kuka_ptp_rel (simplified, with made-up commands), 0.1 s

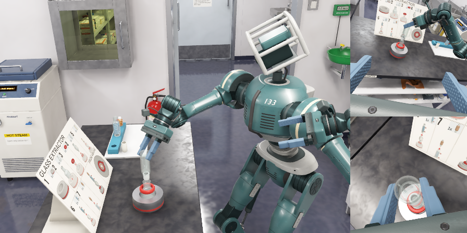R joints 69 14 -46 90 -145 90 34, 622 -50 218, 68 19 -71, 27 -96 0, 34. L joints 9 58 56 135 -62 87 7, 300 288 358, 63 -70 -33, -71 -69 12, 110. Torso joints 368. Base. Camera 1079 943 887, -46 -78 -43, -85 52 -3

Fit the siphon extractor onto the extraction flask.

R: PTP_REL {A1 0.19, A2 -0.15, A3 -0.19, A4 -0.31, A5 0.07, A6 0.32, A7 -0.13}
R: GRIP(0.0)
